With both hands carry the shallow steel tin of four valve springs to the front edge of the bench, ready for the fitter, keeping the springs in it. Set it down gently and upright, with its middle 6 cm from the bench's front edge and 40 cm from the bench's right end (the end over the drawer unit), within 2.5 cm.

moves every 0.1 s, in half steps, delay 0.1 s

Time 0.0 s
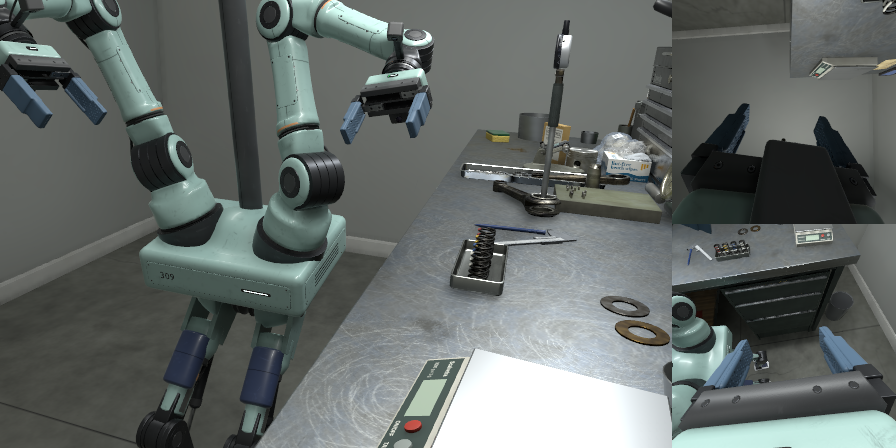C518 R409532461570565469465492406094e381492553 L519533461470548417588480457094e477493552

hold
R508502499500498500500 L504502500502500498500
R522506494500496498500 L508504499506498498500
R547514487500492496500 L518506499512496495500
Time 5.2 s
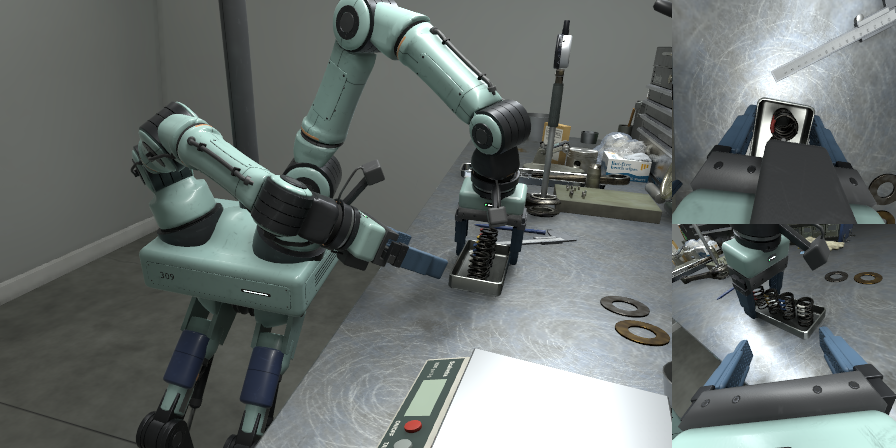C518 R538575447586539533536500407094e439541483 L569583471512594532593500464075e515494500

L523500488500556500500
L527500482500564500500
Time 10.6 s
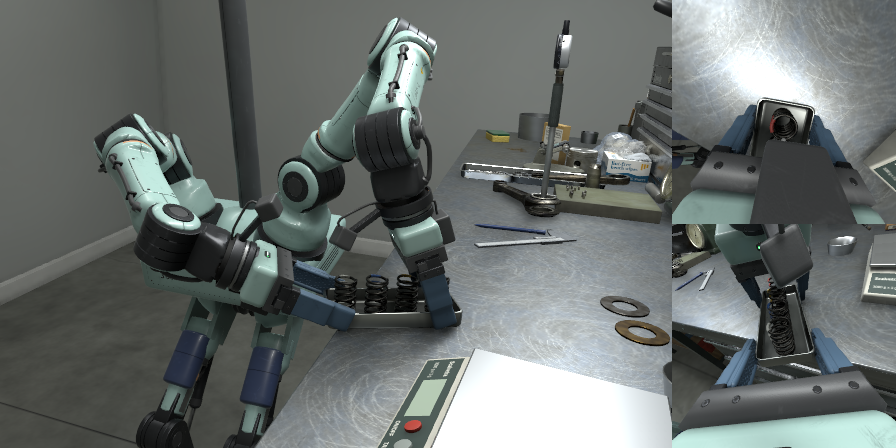C518 R509581417591539510511500401075e423546477 L539583420534594504511500401074e529506488

hold
R498500502
R488498499500502500500
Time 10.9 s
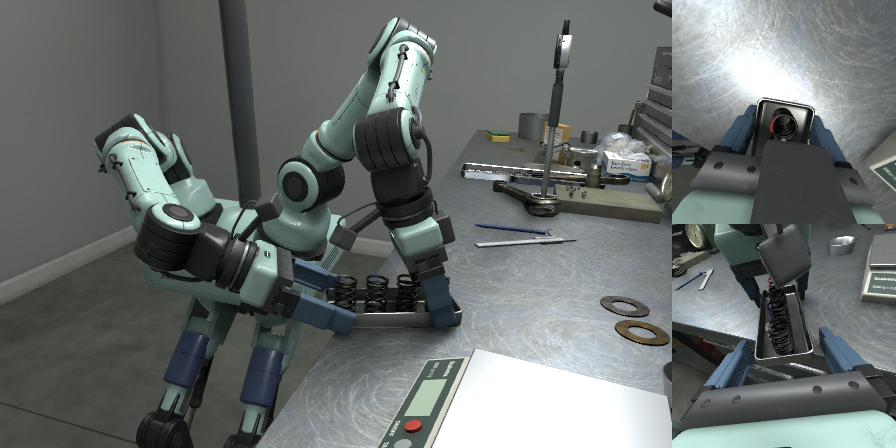C518 R509581416591540510511500401094e423546477 L539583420534594504511500401074e529505488

R472494496500504502500
R446488492500508504500 L500500504500492500500
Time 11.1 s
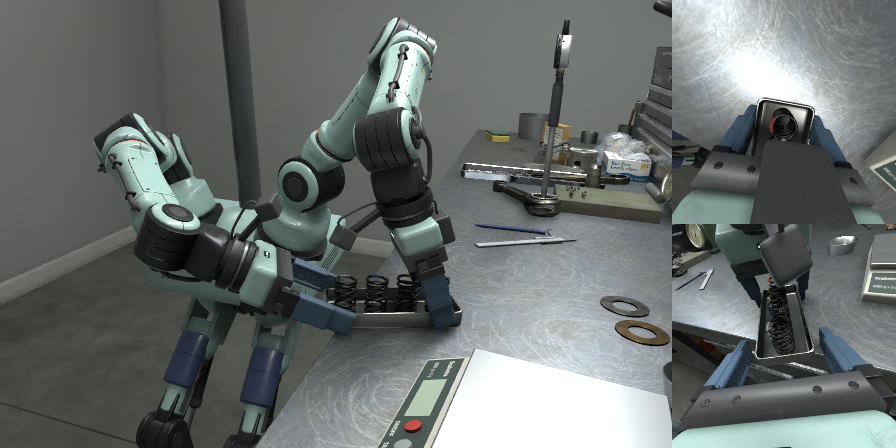C518 R509581417591540510511500401094e422545477 L539583420534594504511500401074e529505488

R425482489500510506500 L499500508500484500500
R407472486499514508500 L497500516500468500500
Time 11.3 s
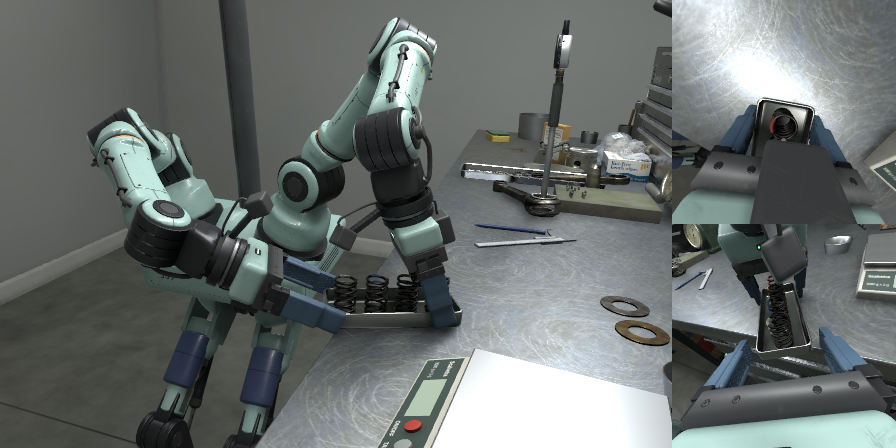C518 R505580416591540508509500400094e419542477 L539583420534594504512500401074e529505488

R399466483501514510500 L493500522500458500500
R403460485501514510500 L490500527500444500500
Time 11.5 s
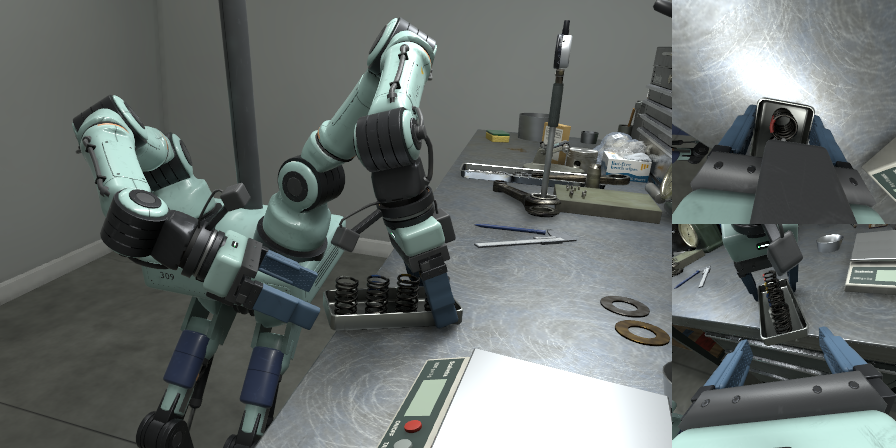C518 R497578415590542504505500400094e413538479 L539583421534594507520500402074e529506488

R411460488501512510500 L486502529500434500500
R433468489499510508500 L482502529500428500500e507510490
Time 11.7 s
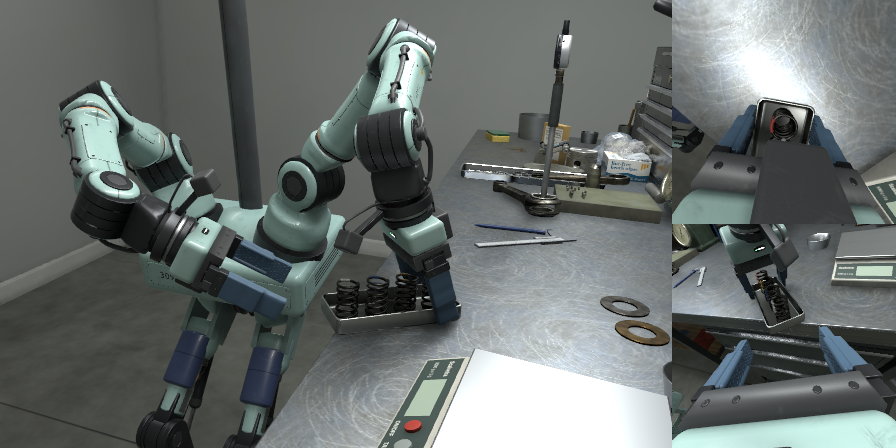C518 R488575413589545500500500400094e408532481 L538583424532594512535500406074e529506487

R454476493 L478502529500428500500e507510492
R478488497500504502500 L476502526500428500500e506508494
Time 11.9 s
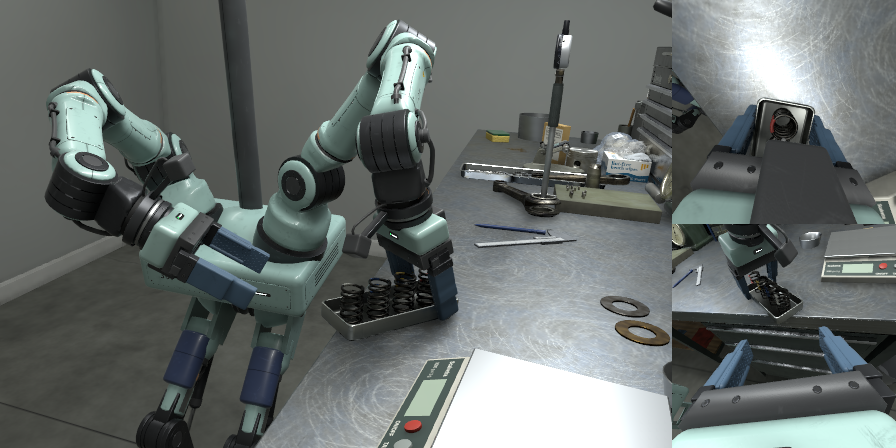C518 R481571412588548497497500400094e404529483 L536583426529594519555500417074e529507486

L474502524500428500500
R498498500 L475502518500434500500
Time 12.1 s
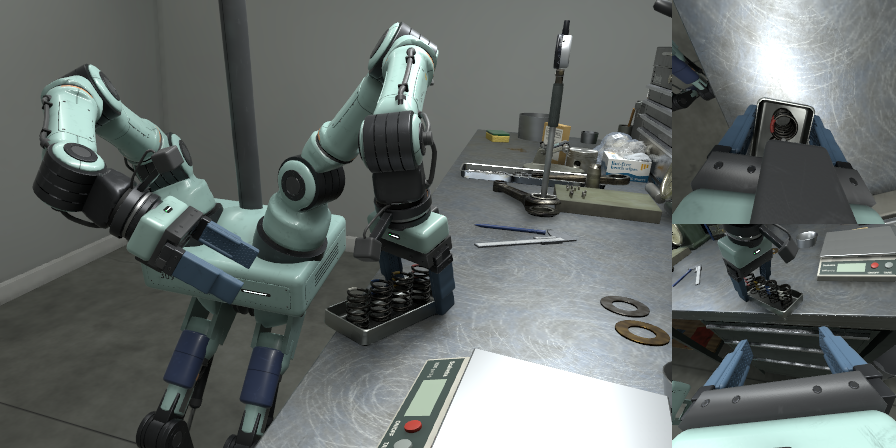C518 R478570412587548496496500400094e403528484 L534583429524594525572500431074e530508485

L477502514500444500500
L481502509500458500500
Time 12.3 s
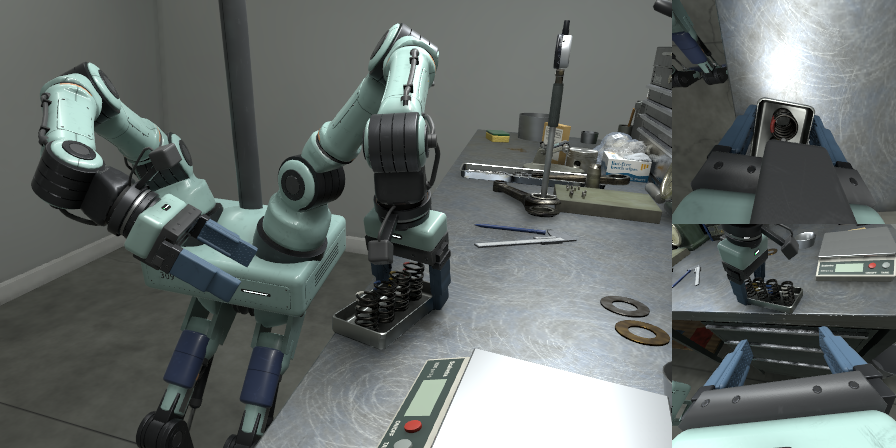C518 R478570412587548495495500400094e403527484 L532583431518594530585500448074e530508485

L485502507500470500500
L492502503500482500500
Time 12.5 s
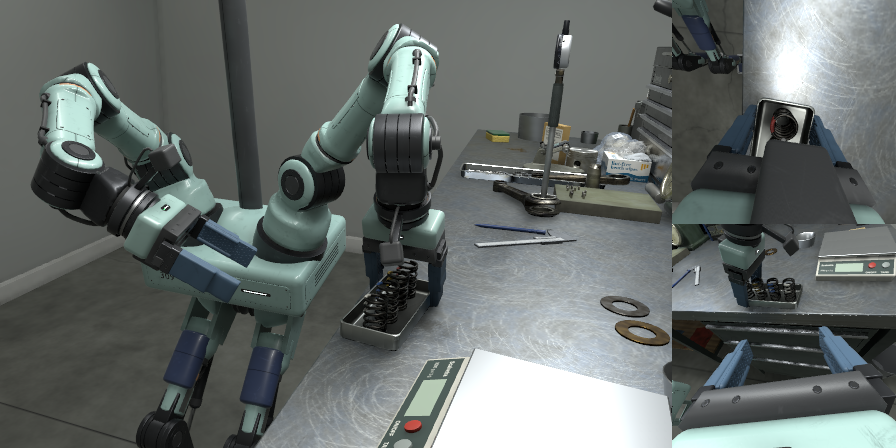C518 R478570412587548495495500400094e403527484 L530583431514594531591500458074e529508485

hold
hold
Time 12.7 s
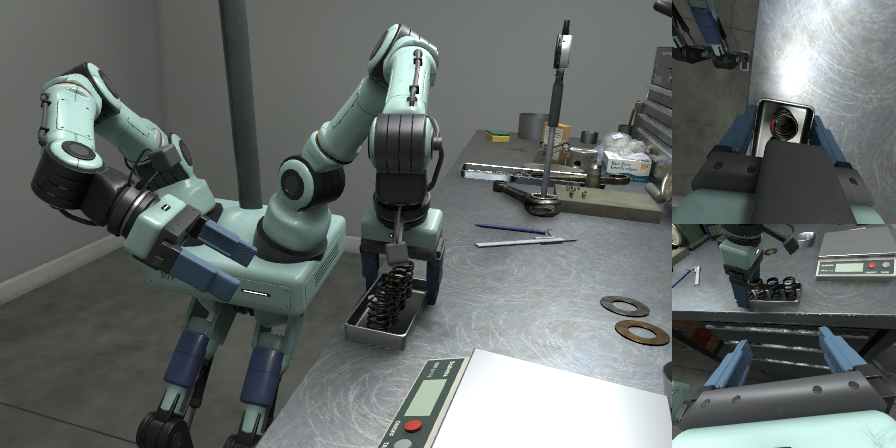C518 R478570412587548496495500400094e403527484 L529583432511594533595500468074e529508485

hold
L500502500500500500519
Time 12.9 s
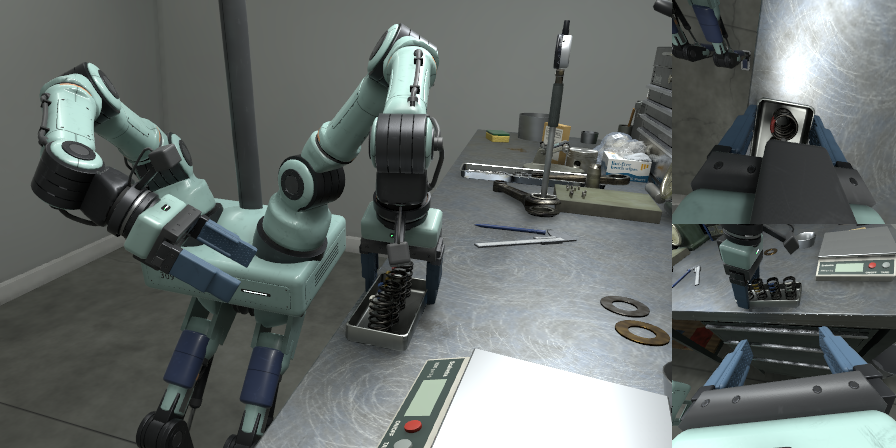C518 R478570412587548496495500400094e403527484 L529583432511594533595500469074e529508485

hold
hold
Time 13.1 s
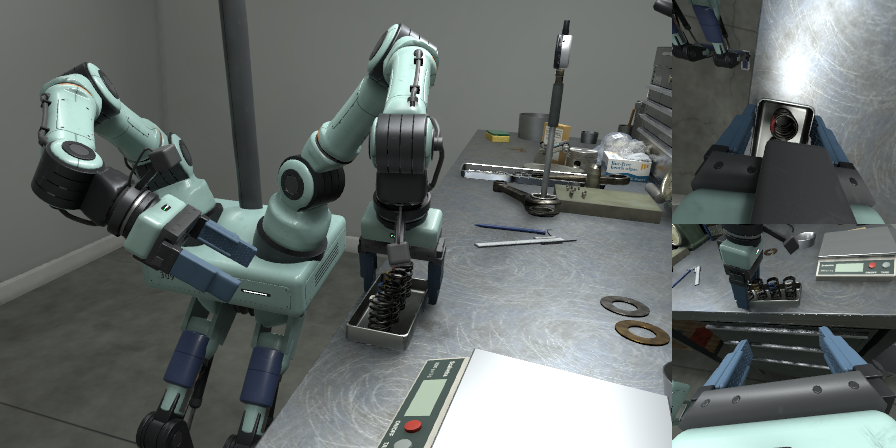C518 R478570412587548496495500400094e403527484 L529583432511594533595500469079e529508485

hold
L500492500
L500478500
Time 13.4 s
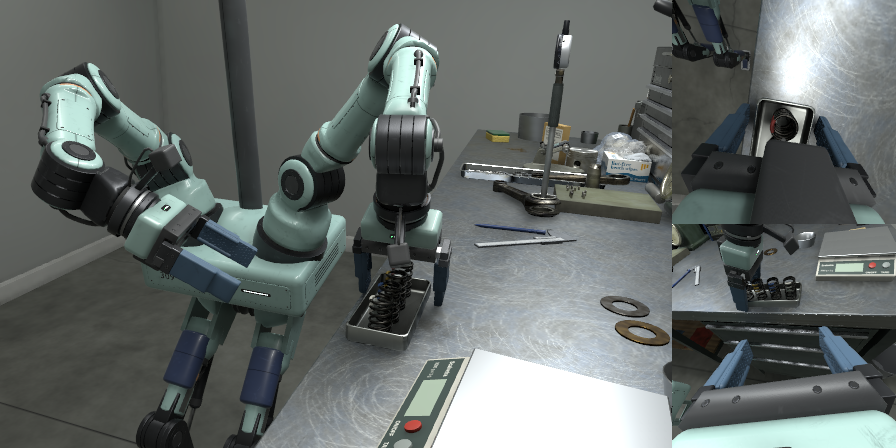C518 R478570412587548496495500400094e403527484 L529583432511594533595500469093e529508485

L500452500496500498500
L500426502490500495500
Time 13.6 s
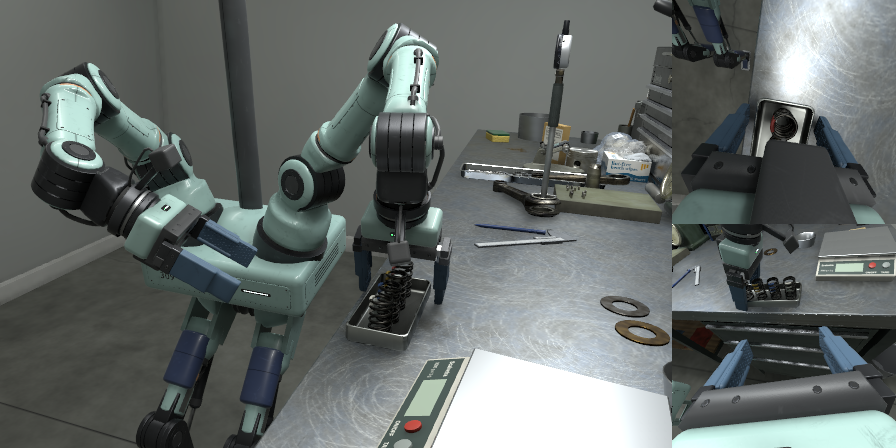C518 R478570412587548496495500400094e403527484 L529582432511594533595500469093e529507485

L497406508482500493500
L495400516475500490500
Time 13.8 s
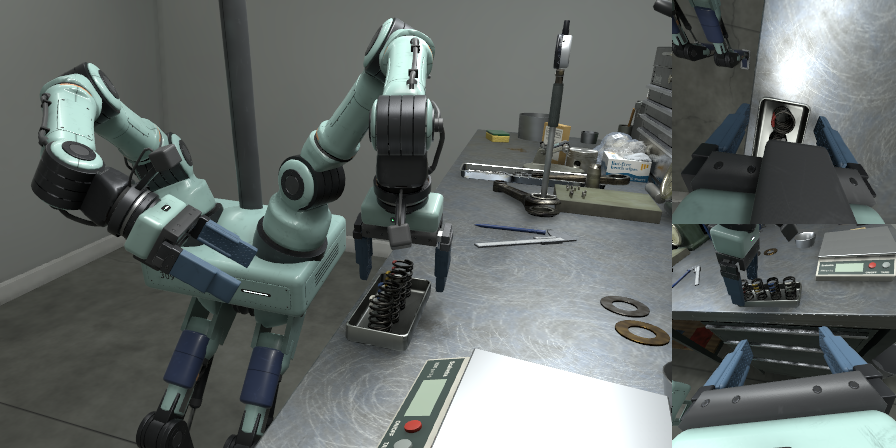C518 R478570412587548496495500400094e403527484 L529576432512594531595498469093e526505487

R500500500 L493414522475500490500
L491438521478500493500
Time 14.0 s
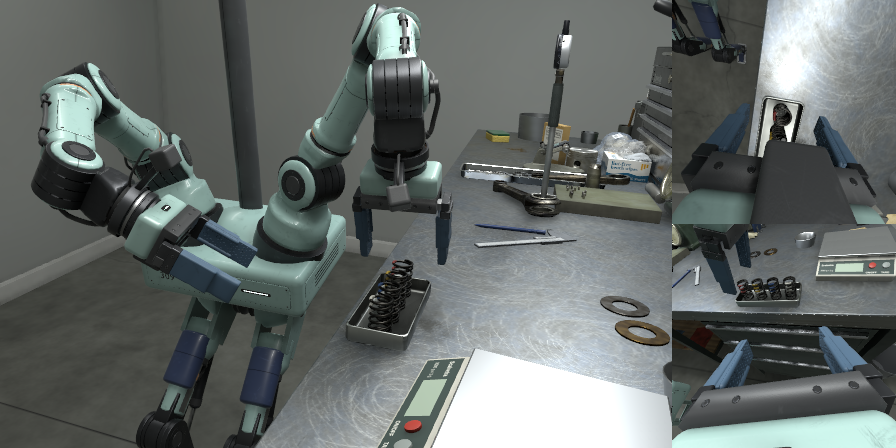C518 R478570412587548496495500400094e403527484 L529567433514596524595494469093e520498493

L493464518486500495500e435470540
Le463486519
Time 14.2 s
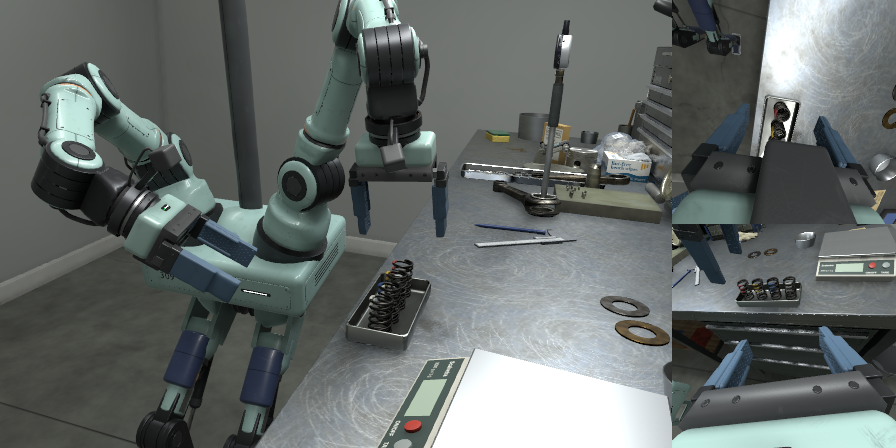C518 R478570412587548496495500400094e403527484 L528561435517597516595489470093e512493500

hold
hold
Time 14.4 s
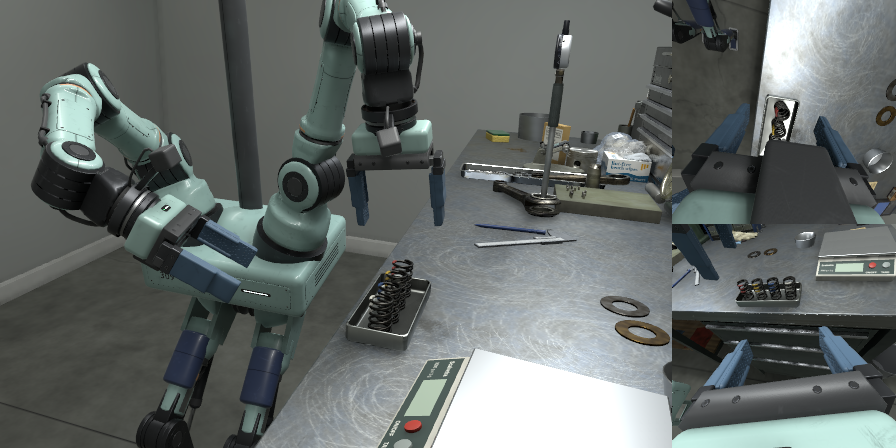C518 R478570412587548496495500400094e403527484 L527559436518597514594487470093e507491502

hold
hold
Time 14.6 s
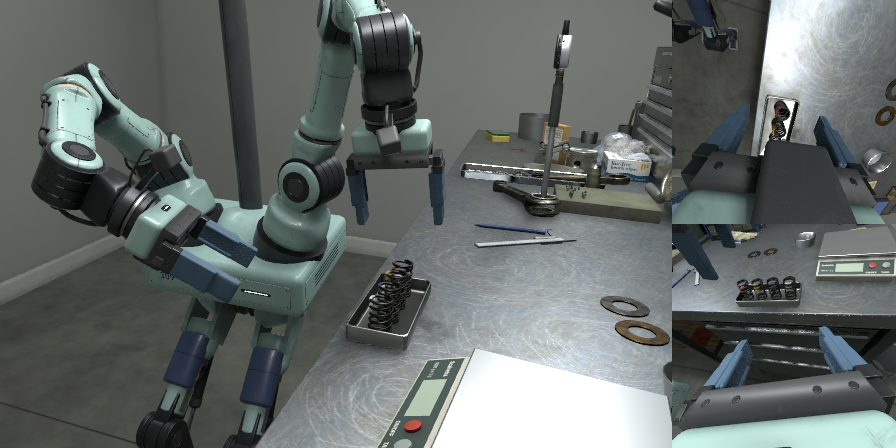C518 R478570412587548496495500400094e403527484 L527559436518597513594487470093e507491502

hold
hold
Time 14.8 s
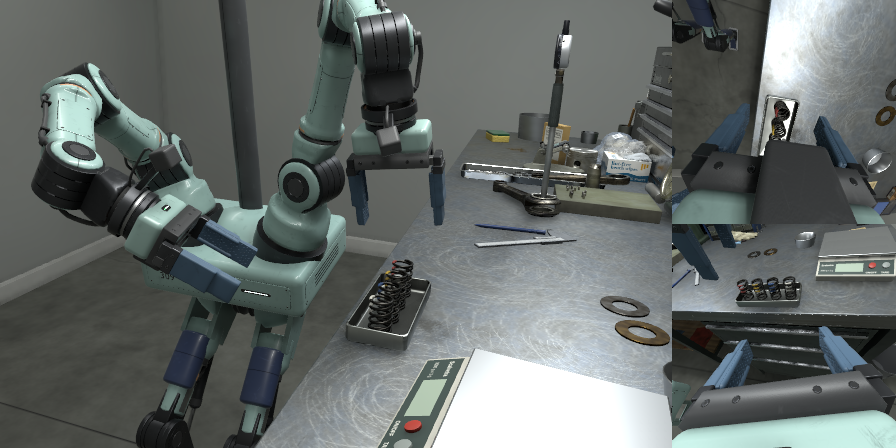C518 R478570412587548496495500400094e403527484 L527559436518597513594487470093e507491502

hold
hold
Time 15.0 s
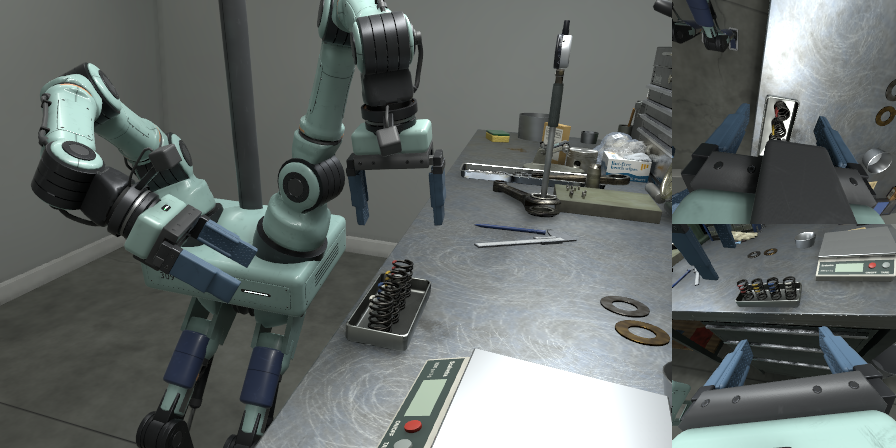C518 R478570412587548496495500400094e403527484 L527559436518597513594487470093e507491502

hold
hold
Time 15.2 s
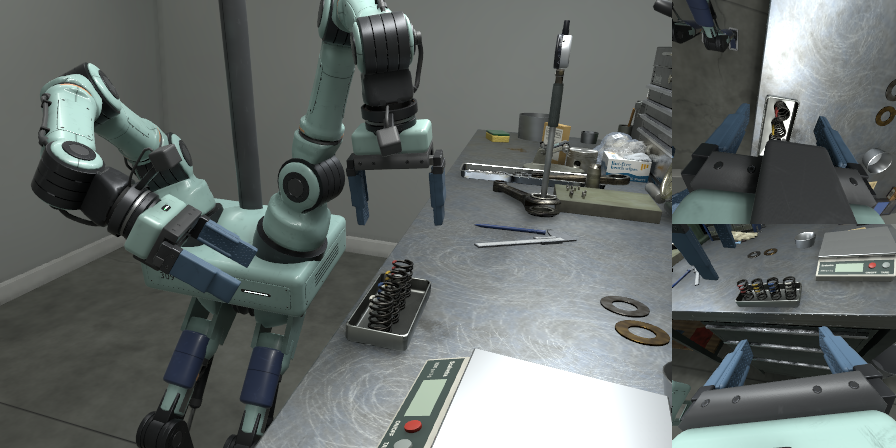C518 R478570412587548496495500400094e403527484 L527559436518597513594487470093e507491502

done
